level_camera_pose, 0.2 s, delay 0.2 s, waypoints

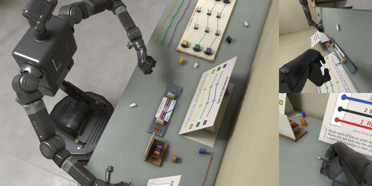R -113 1728 400, 16 90 41, 93 -1 -36, 9, tips 18 30 106, 18 64 108, 6 44 74, -10 41 66, -21 39 60. L 24 1573 997, 80 49 -34, 39 0 92, 9, tips 17 -30 107, 18 -64 108, 7 -44 74, -10 -40 66, -22 -39 60. Base. Camera 1724, -3 88 48, 100 4 0
R472932350516590541593499464009t500500500i500500500m500500500r500500500l500500500 L506893499580549466539500592009t500500500i500500500m500500500r500500500l500500500 B500500500

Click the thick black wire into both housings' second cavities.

R471933350516590541593500464000t500505500i501492500l501500499 L506893499580549466539500592010m499500500r500499500l500500499
